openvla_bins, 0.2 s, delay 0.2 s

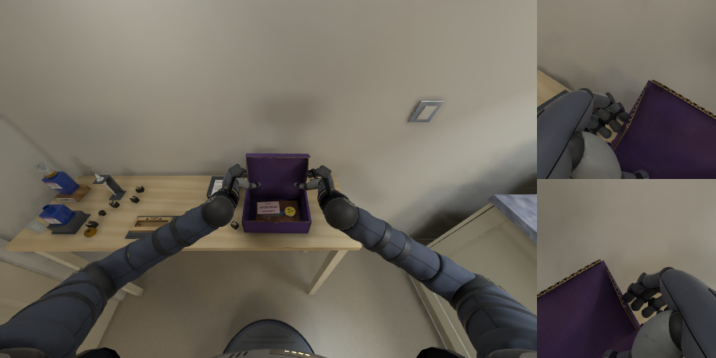R 122 1 618, -59 -6 81, 71 -52 48, 58, tips 15 12 125, 21 87 125, 4 84 125, -13 82 122, -28 83 109. L -60 0 619, 63 -4 78, 67 53 -52, 59, tips 15 -12 124, 21 -90 124, 4 -83 125, -12 -82 121, -28 -84 109. Base. Head 0 46. Camera 648, 0 -70 -72

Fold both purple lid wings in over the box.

148 124 126 126 110 109 142 128 128 128 128 128 128 128 128 128 128 128 128 128 128 128 107 123 126 128 146 147 140 128 128 128 129 129 129 128 128 128 128 128 128 128 128 128 128 128 128 128 128
